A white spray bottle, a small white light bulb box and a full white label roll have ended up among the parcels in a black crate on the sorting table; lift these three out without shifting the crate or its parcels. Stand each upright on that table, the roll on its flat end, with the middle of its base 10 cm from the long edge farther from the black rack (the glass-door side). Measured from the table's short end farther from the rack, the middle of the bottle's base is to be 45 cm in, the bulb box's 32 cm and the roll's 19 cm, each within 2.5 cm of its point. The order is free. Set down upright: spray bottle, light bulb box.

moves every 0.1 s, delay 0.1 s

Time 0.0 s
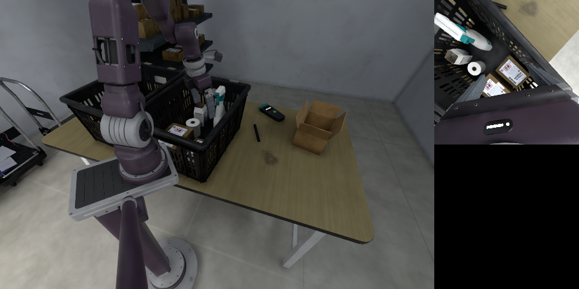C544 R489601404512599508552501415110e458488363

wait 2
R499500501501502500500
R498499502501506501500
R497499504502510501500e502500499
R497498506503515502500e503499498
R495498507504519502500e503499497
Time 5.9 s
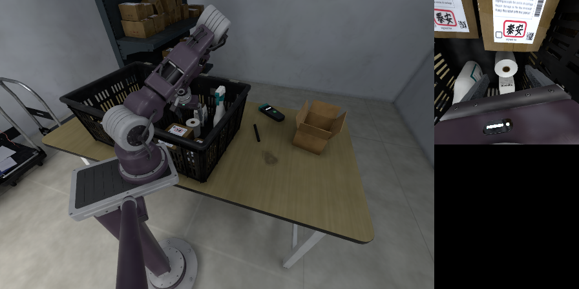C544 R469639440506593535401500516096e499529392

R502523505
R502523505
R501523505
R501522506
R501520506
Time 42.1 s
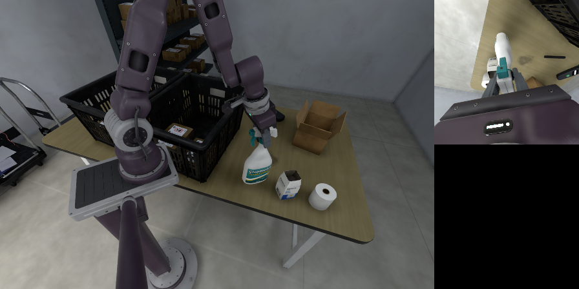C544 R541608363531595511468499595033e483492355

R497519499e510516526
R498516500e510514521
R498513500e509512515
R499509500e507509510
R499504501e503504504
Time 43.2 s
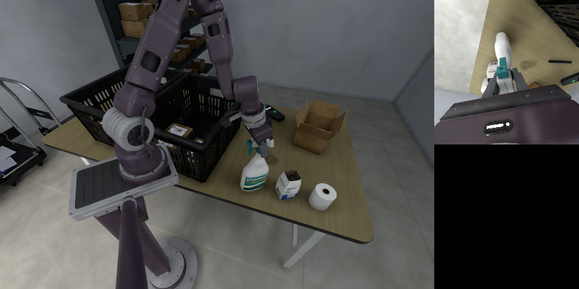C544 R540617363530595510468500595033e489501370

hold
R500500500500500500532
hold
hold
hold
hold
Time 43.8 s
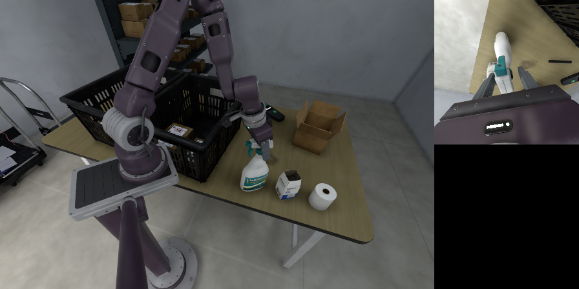C544 R541617363530595510468500595065e489501370

hold
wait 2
R498495500
R497488499
R496478499
R495472499
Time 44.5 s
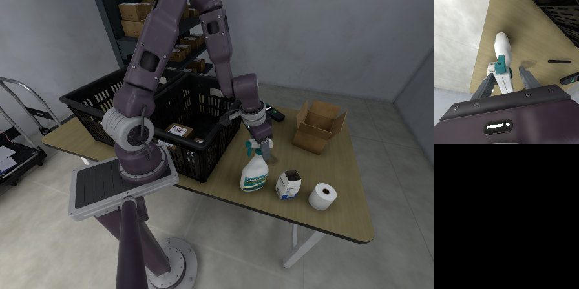C544 R540615363530595510468500595065e487499368

R496471499
R500473500501500499500e485483464
R500477499
R497480499500500501500
R495477498
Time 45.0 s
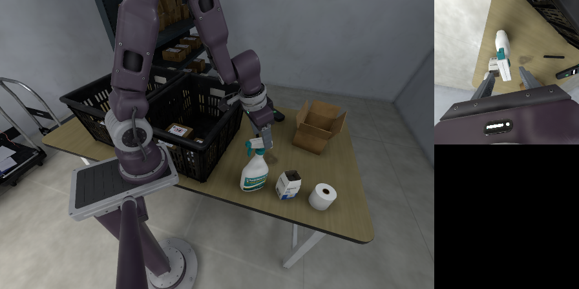C544 R539602363532594510468500595065e479489351

R494466498
R493457498
R494458497e470492492
R495465497e477495493
R496475499
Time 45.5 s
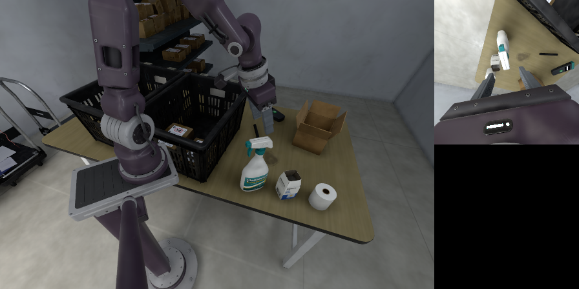C544 R536585361531595510468500595065e465485348

R498484500500500501500
R499492500
hold
hold
R500500501
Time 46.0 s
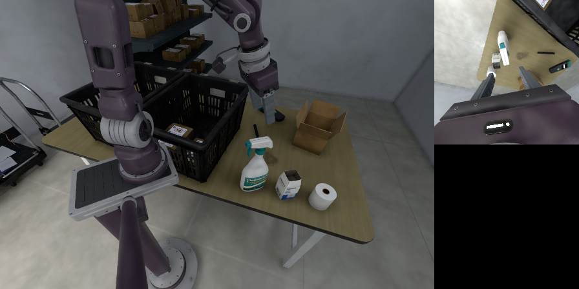C544 R535577361530595510469500595065e460484345

hold
hold
hold
hold
hold
hold
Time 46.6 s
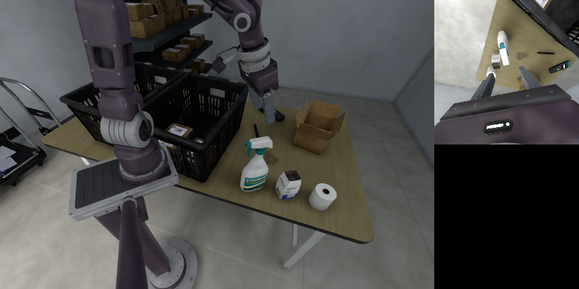C544 R535577361530595510468500595065e460484346

hold
hold
hold
hold
hold
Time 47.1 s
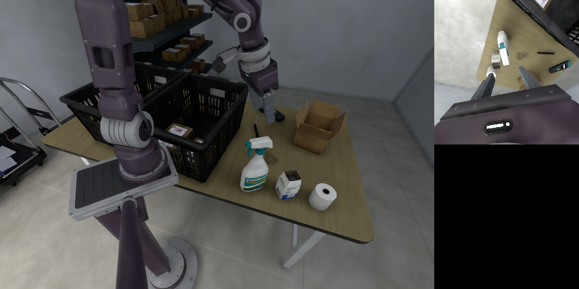C544 R535577361530595510468500595065e460484346

done
